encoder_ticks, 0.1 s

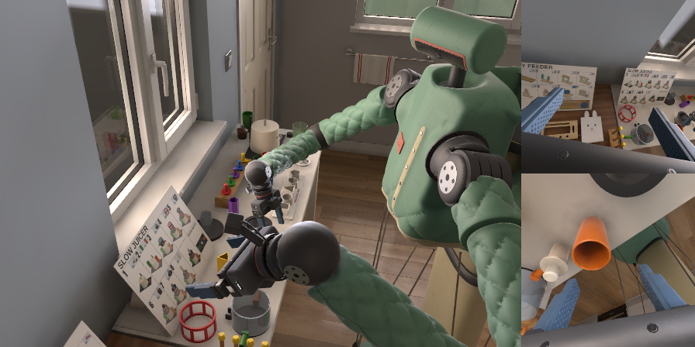R joints 27 45 -48 125 -109 99 104, 508 -147 158, -26 22 -94, -65 -76 0, 76. L joints 10 74 23 115 -79 72 -6, 662 549 655, 66 -49 -57, -54 -84 10, 110. Torso joints 859. Base. Camera 614 1144 1230, -4 -83 -55, -100 4 1
2360,2557,1502,3470,809,3174,3228,76,2164,2892,2305,3352,1146,2864,1983,110,859,0,0,2048

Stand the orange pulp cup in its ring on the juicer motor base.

2387,2553,1463,3484,756,3200,3173,76,2164,2892,2305,3353,1146,2864,1984,110,859,0,0,2048
